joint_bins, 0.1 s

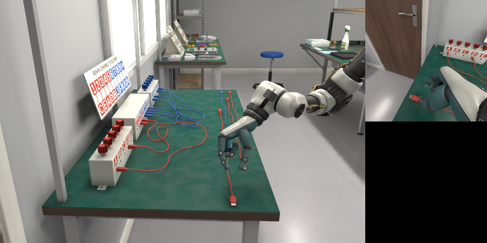R joints 2 32 103 19 -57 65, 510 -390 93, 36 38 -85, 72 -70 0, 12, tips 15 28 124, 15 65 125, 6 44 74, -10 41 66, -21 39 59. Torso joints 387. Base. Camera 1118 108 507, -61 -71 -35, -75 66 -1

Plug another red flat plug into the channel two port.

131 120 119 124 133 123 30 128 128 128 128 128 128 128 128 128 128 128 128 128 128 128 128 128 128 128
